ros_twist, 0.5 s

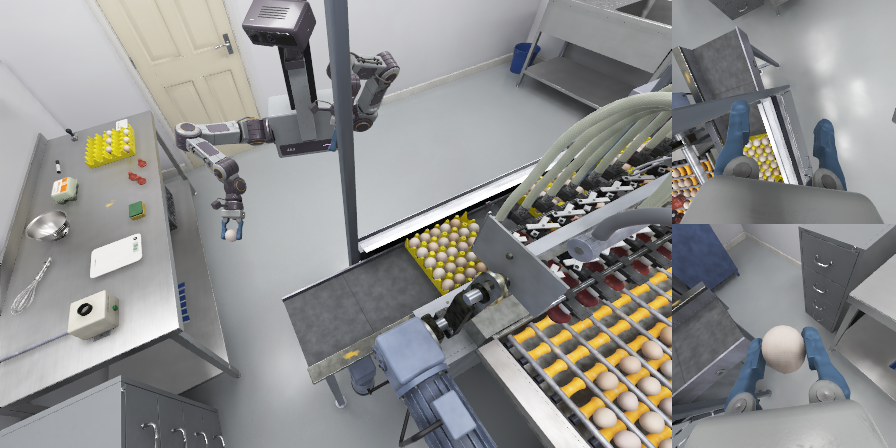R 481 -315 1105, 83 -17 -53, -20 -98 0, 39. L 341 90 1338, 18 -31 -93, -95 21 -25, 72. Base. Camera 1158 56 1937, -62 0 -78, 11 99 -8

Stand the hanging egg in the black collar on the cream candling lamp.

right_twist: {linear: {x: 0.000, y: 0.000, z: 0.000}, angular: {x: 0.00, y: 0.00, z: 0.00}}
right_gripper: {position: 0.035}
left_twist: {linear: {x: 0.000, y: 0.000, z: 0.000}, angular: {x: 0.00, y: 0.00, z: 0.00}}
left_gripper: {position: 0.072}
cmd_vel: {linear: {x: 0.104, y: -0.289}, angular: {z: 0.004}}
